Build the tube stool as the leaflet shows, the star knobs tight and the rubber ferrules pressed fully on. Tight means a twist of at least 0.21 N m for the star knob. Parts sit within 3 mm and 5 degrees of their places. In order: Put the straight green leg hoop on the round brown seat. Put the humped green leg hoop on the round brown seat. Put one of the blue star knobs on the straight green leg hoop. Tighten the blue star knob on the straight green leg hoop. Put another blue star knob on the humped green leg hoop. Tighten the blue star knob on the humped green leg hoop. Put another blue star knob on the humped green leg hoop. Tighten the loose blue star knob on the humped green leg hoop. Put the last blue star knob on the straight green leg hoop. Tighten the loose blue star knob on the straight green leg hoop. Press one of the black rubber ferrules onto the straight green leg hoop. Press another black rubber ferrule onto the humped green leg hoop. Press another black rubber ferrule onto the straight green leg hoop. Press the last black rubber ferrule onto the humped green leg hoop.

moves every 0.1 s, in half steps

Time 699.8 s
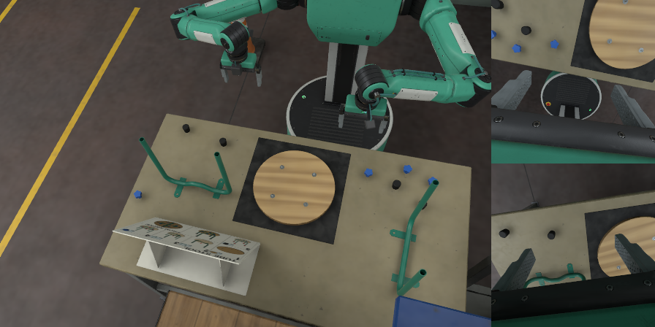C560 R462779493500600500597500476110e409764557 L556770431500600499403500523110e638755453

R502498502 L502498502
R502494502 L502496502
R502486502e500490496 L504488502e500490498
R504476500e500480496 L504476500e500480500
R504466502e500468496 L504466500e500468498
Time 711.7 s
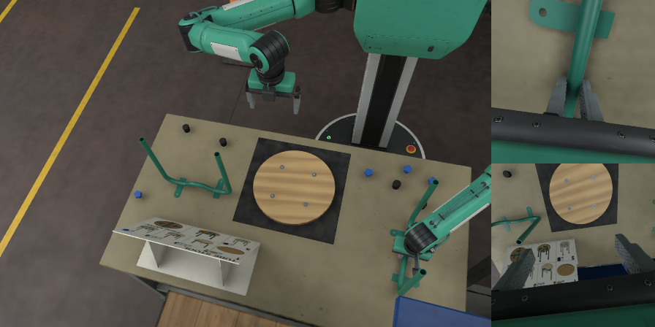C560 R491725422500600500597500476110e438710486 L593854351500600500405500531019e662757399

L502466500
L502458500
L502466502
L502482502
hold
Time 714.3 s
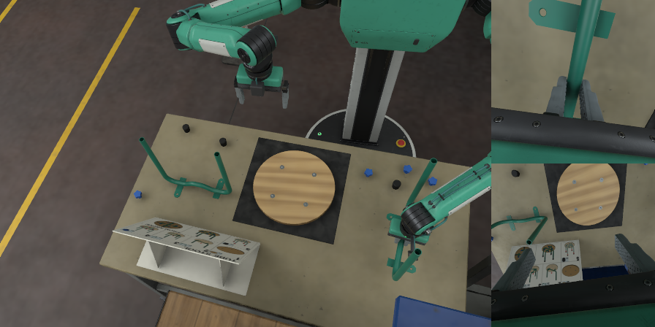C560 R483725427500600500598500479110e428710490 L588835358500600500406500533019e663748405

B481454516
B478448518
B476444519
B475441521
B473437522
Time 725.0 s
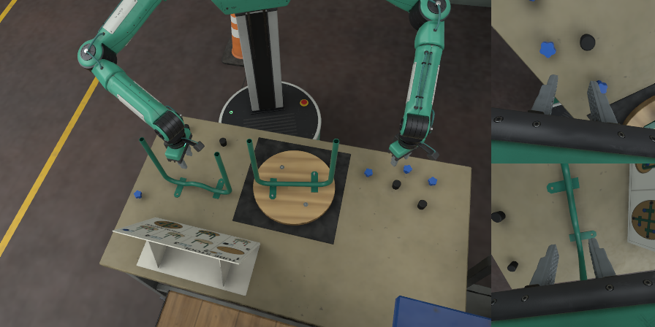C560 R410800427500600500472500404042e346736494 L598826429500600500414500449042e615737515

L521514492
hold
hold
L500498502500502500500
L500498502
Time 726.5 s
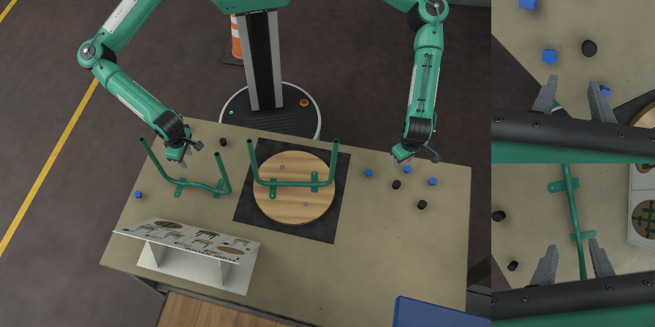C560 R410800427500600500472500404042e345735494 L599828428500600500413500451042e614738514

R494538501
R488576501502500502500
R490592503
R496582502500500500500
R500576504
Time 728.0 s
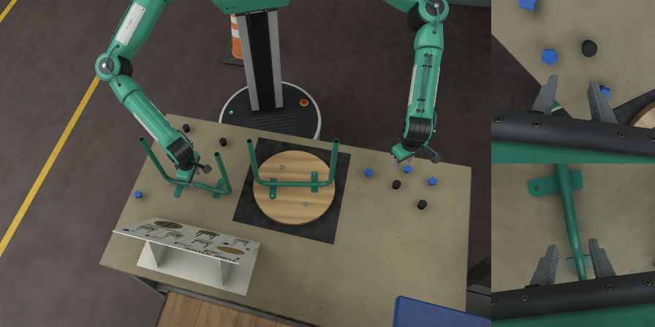C560 R408837427500600501472500404042e354750495 L599828428500600500413500451042e614738514

R500538500498500500500
R500544502
R498536502
R500528502
R500522502
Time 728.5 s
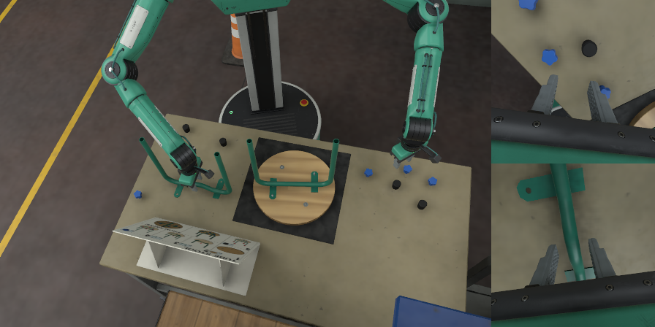C560 R408847427500600500472500404042e357754495 L599828428500600500413500451042e614738514

R500516502
R500510502
R500504502
hold
R500498502500500500467
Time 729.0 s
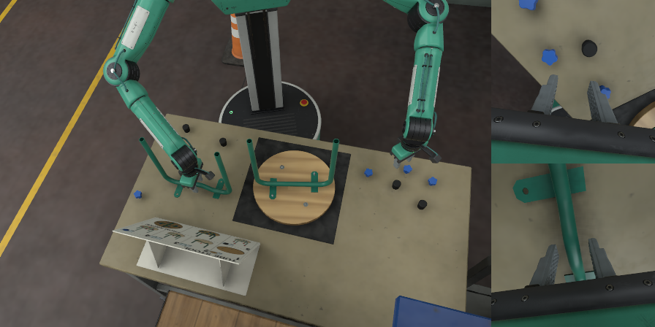C560 R408850427500600500472500404042e358756495 L599828428500600500413500451042e614738514

hold
hold
hold
hold
R500490502
R500480502
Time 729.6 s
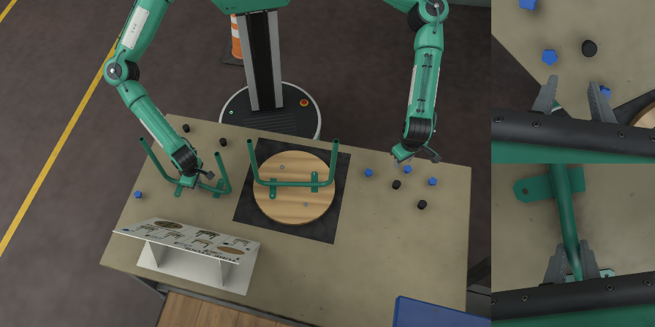C560 R408850427500600500472500404019e358756495 L599828428500600500413500451042e614738514

R498466500
R500458500
R500466502
hold
hold
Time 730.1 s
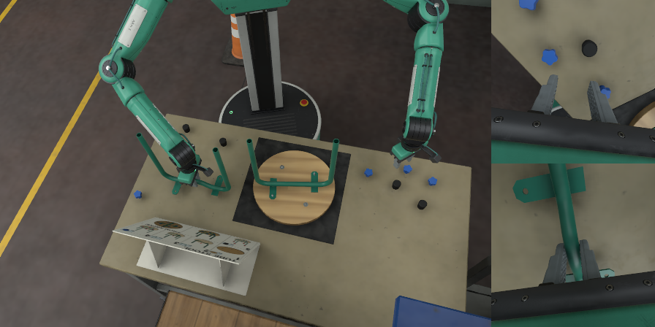C560 R408843427500600500472500404019e356753495 L599828428500600500413500451042e614738515

R500496500
hold
hold
R509484507500494500500
R521474512500486500500
R534468519500478500500
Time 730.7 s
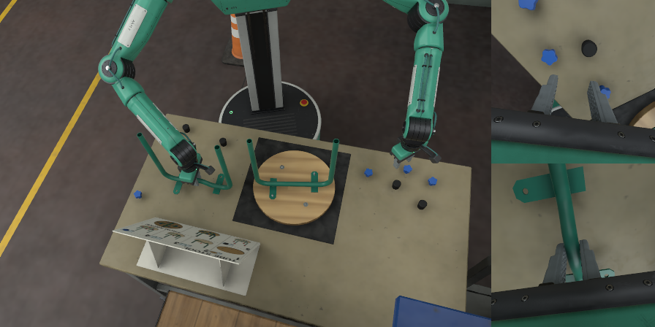C560 R410842428500600500477500403019e356752495 L599828428500600500413500451042e614738515

R540466524500472500500
R549466531500468498500
R555468536500464498500
R558474540500462500500
R560476542500460500500
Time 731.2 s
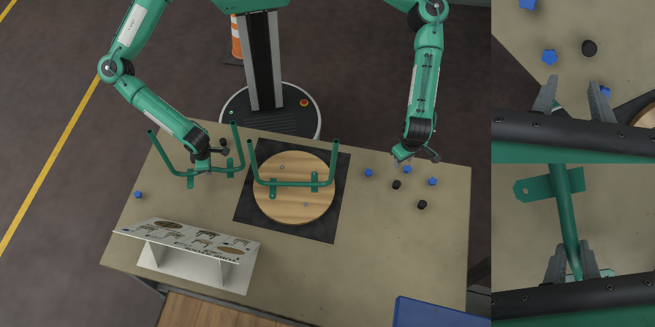C560 R423835436499600500508500400019e356750493 L599828428500600500413500451042e614738515

R564480544500462498500
R566482545500462498500
R568484543500464500500
R570484543500466500500
R574486541500468500500
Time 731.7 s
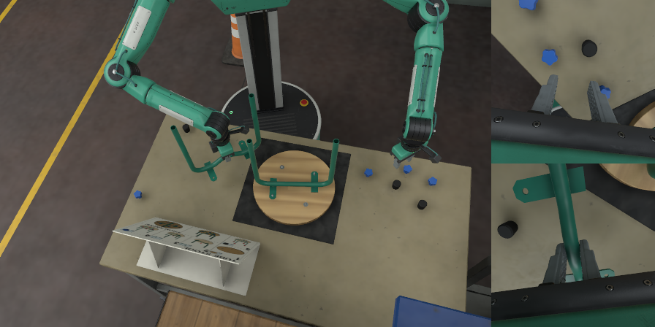C560 R441831447499600499542500409019e363752489 L599828428500600500413500451042e614738515

R578486540500470498500
R580486540502472498500
R580488540502472500500
R582488540500472500500
R583488536500474498500
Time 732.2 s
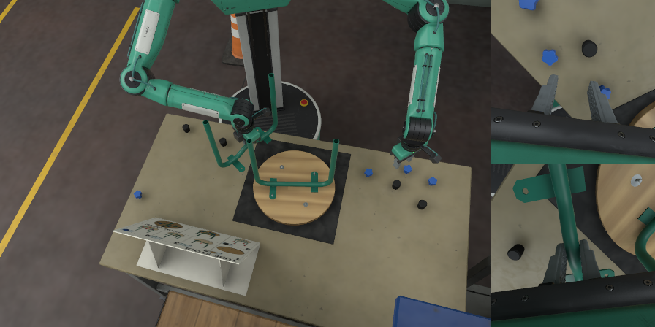C560 R463829457499600500565500424019e377755482 L600828428500600500413500451042e614738514

R585488534500476498500
R585488532500476498500
R584488526500474498500
R579490516500474500500
R570490503498476500500
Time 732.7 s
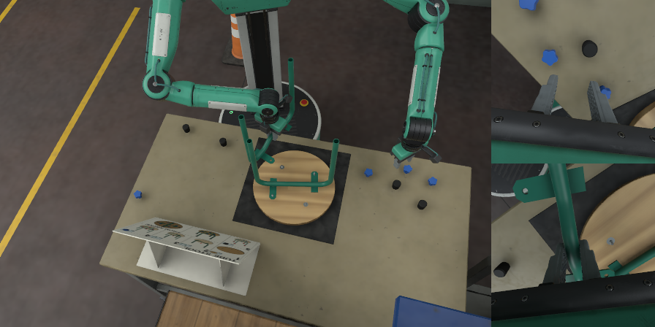C560 R484828464500600500580500440019e396756477 L600828428500600500413500451042e614738515

R561490494498478498500
R552492483500478498500
R543494472500478498500
R535496455498480500500
R528496442498480500500
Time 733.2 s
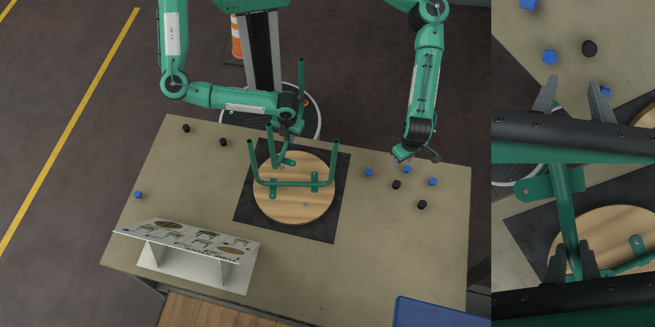C560 R499827457500600500591500460019e410754474 L600828428500600500413500451042e614738514

R521496428498480500500
R512498417498480498500
R507498410498480498500
R503502412498478500500
R498502421498478500500
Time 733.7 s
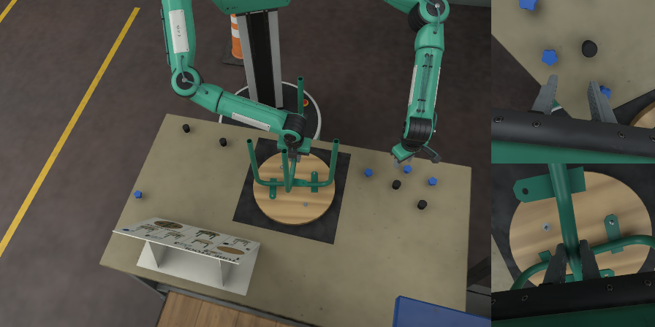C560 R503829435500600501598500479019e422749471 L600828428500600500413500451042e614738515

R494504435496480500500
R491506451496484500500
R489506465498486500500
R492500481
hold
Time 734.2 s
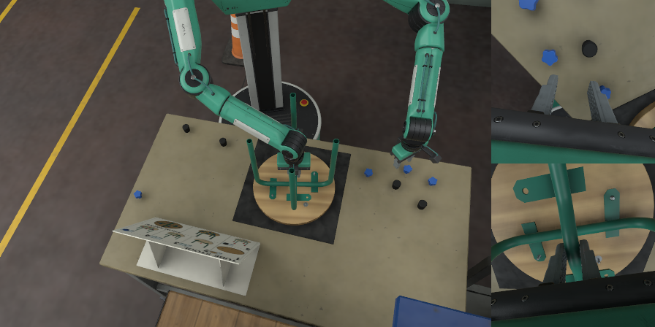C560 R502831423500600501600500494019e428747471 L600828428500600500413500451042e614738515

hold
hold
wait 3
R496494502
hold
hold
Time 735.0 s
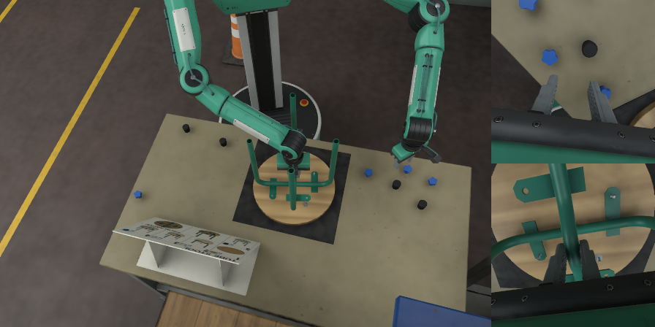C560 R502831423500600500600500493019e428747471 L600828428500600500413500451042e614738515

R498494504
hold
R496502502
R494514499500500502500
R494522501
R496522504
R496518504
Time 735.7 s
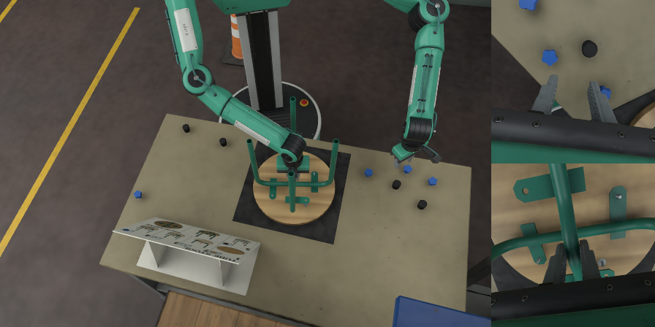C560 R501836422499600500600501493019e430749472 L600828428500600500413500451042e614738515

R498514502
R498510502
R498506502
R498502502
hold
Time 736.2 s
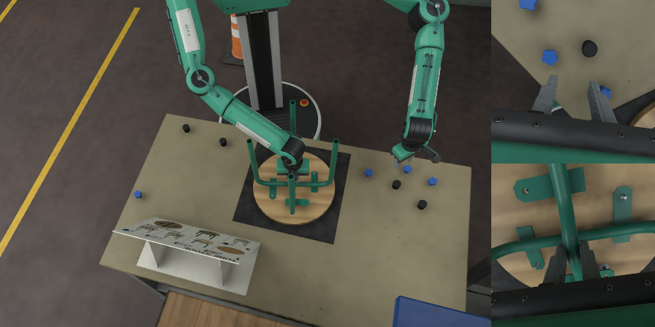C560 R501840422499600500600501493019e432751474 L600828428500600500413500451042e614738515

hold
R498494504
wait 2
R498496502
R500500502
R500502504
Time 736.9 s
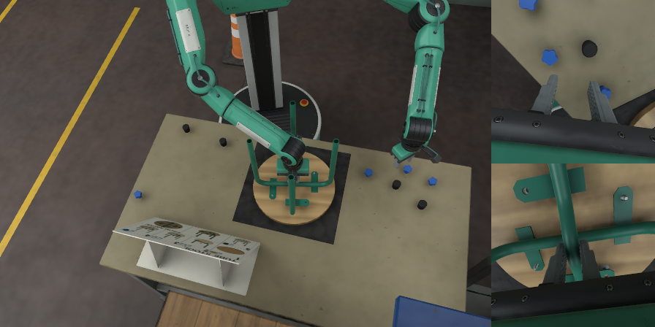C560 R501841422499600500600501493019e432751474 L600828428500600500413500451042e614738515

R498504504
R496506502
R498508502
R498506502
R498504502
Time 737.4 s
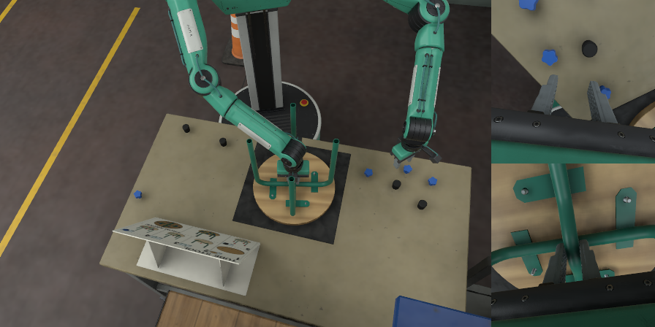C560 R501844422499600500600501493019e434752475 L600828428500600500413500451042e614738515

R498502502
R498500504
hold
hold
R498500504500500500523
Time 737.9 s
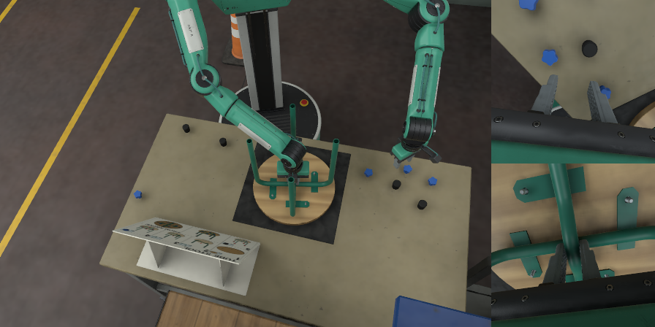C560 R501845422499600500600501493019e434753476 L600828428500600500413500451042e614738515

hold
hold
R498498502
hold
hold
R498474504 L481498504500510500500
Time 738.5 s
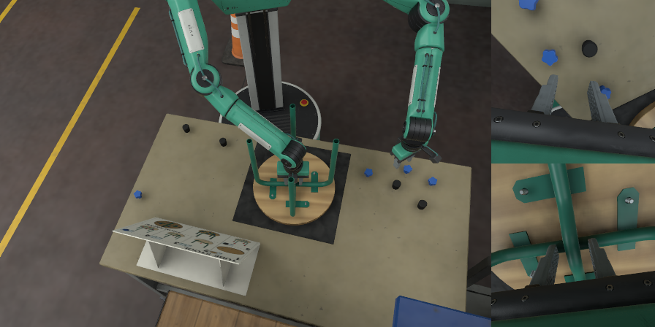C560 R501846422499600500600501493042e435753476 L600828428500600500413500451042e614738515

R498450502 L461502504500520500500
R498442496500498500500 L437510506500532500500
R503448490500494500500 L423518508500542500500
R512456485500478500500 L418526512500548500500
R516460481500464500500 L426532513498548500500e476516480
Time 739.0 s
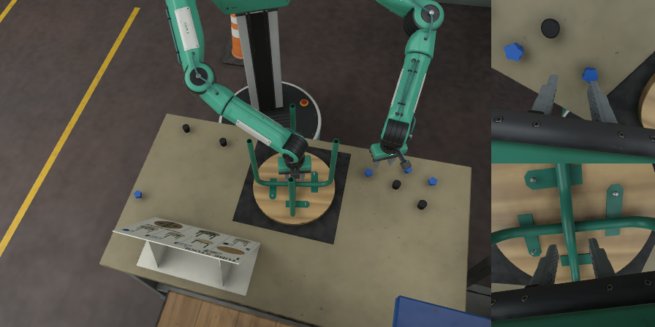C560 R503832420499600500600501504042e432747472 L582833430500600500401500485042e610741512

R509468489500456500500 L441532512498536500500
R498472502500456498500 L453526509500520500500
R475480526500456498500 L471514505500508500500
R455486546500456500500e424504493 L488504503
R437492564500460500500
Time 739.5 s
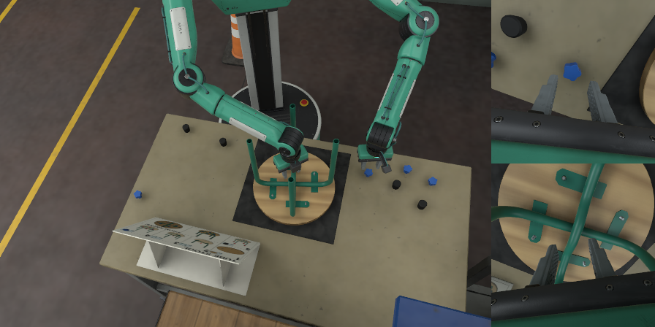C560 R499827423500600500592500540042e424744469 L574839431500600500400500499042e607744510

R430496578500464500500
R425502587500470500500
R421506591500474500500
R415506590502476500500
R409506588502478500500
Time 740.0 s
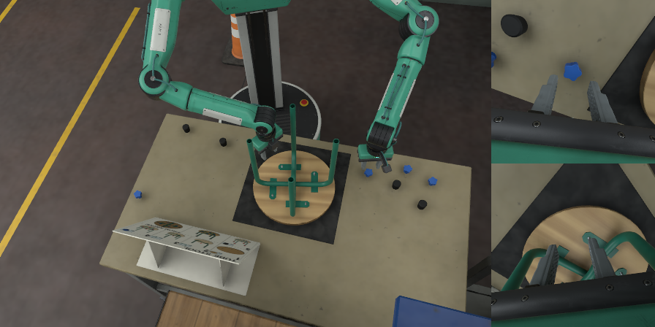C560 R478828447500600499576501565042e395744470 L574839431500600500400500499042e607744510

R401508585502486500500
R396506576502492500500
R398504552502504500500
R405502527502514500500
R414500500502526502500
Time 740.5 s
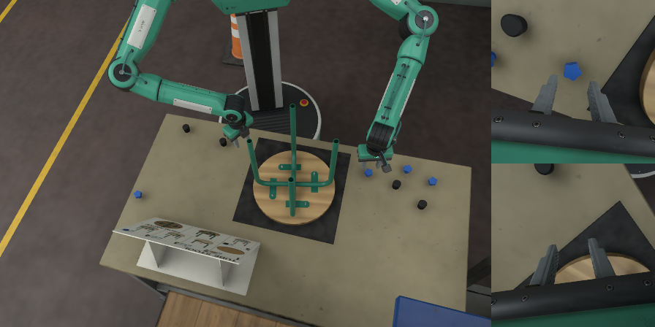C560 R452829461500600500577500564042e370742479 L574838431500600500400500499042e607744510

R422498478500534502500
R427496463500540500500
R430496455500538500500
R442498460500522500500
R457500472
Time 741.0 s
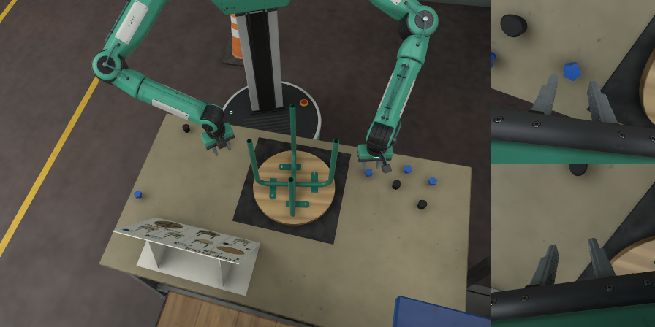C560 R435829451500600500591500541042e357739485 L574838431500600500400500499042e607744510

R477500486
R492498495
hold
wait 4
R502500502
hold
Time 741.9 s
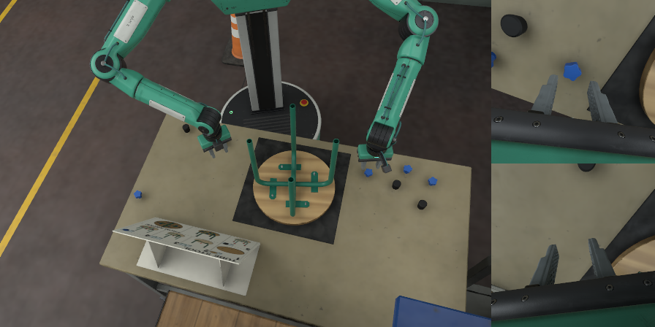C560 R433829450500600500591500541042e356738486 L574838431500600500400500499042e607744510

hold
hold
L500518502500498500500
L500538502500496500500
L500544504
L498536502
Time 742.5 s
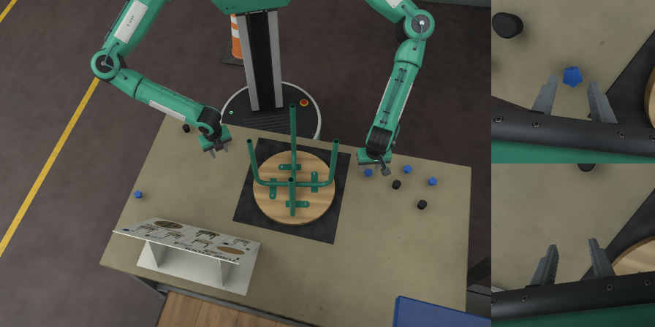C560 R433829450500600500591500541042e356738486 L574845431500600500400500497042e604747509

L500530502
L500524502
L500516502
L500510502
hold
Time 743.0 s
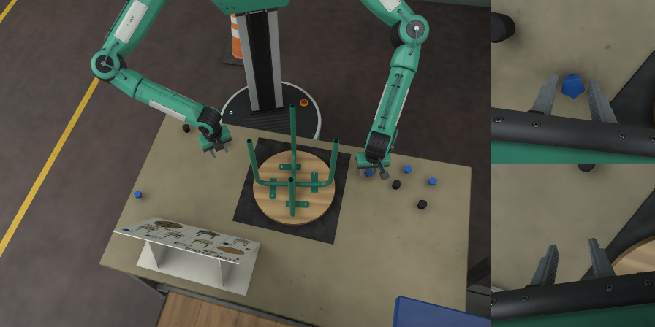C560 R433829450500600500591500541042e356738486 L574851431500600500400500497042e601750509

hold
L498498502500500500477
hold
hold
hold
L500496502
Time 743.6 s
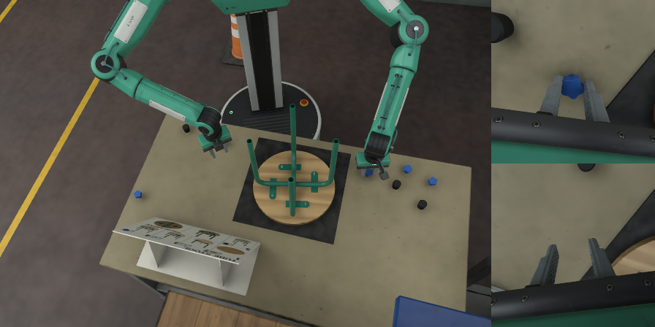C560 R433829450500600500591500541042e356738486 L574852431500600500400500497029e601751508

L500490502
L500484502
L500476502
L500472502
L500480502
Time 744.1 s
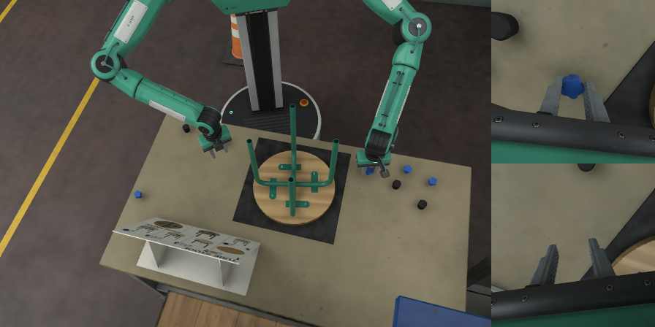C560 R433829450500600500591500541042e356738486 L574847431500600500400500497029e603749509

hold
L500496500
hold
hold
hold
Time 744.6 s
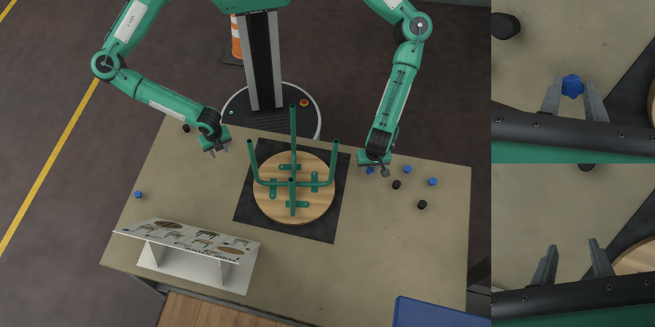C560 R433829450500600500591500541042e356738486 L574846431500600500400500497029e604748509

L508484503500488500500e502490496
L516470502500474500500e510484499
R500498502 L524460500500468500500
L528458505500468500500
L523462506500480500500
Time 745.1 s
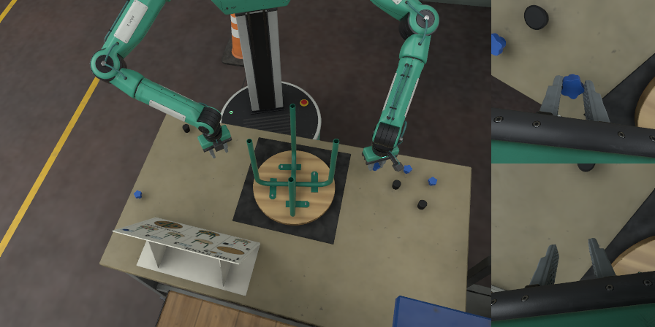C560 R433829450500600500591500541042e356738486 L579838431500600500403500474029e608744511

L511470509500492500500
L485478515502488500500
L456478518500476498500
L429476523500464498500
L415472526500452500500e491502489
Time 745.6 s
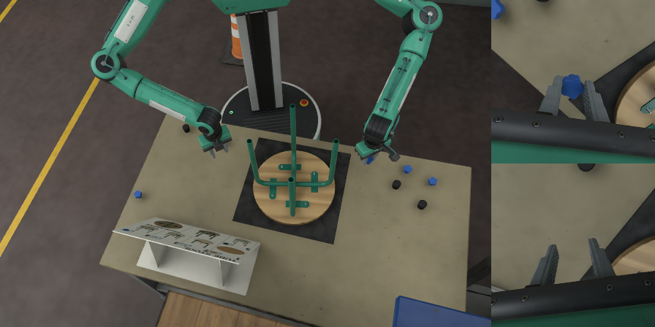C560 R433829450500600500591500541042e356738486 L570832435501600500411500454029e610743513

L407470527500446500500e485504485
L403470527502442500500e480510482
L401476524502440500500e472518479
L402480520500438500500e466522477
L406486515500442500500
